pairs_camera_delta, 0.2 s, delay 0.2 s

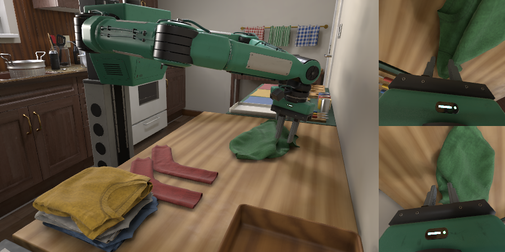R 297 33 817, -11 92 38, -72 -34 61, 29. L 378 -36 1049, 0 95 32, -100 -1 3, 33. Base. Camera 352, -1 -95 -32

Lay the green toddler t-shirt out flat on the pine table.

R: position x=+1 y=+13 z=+6 rotation rx=-0.5 ry=+0.1 rz=-0.4 | L: position x=+0 y=+11 z=+6 rotation rx=+0.0 ry=-0.5 rz=-0.1 | base forward=+0 left=+0 turn_left=+0.0
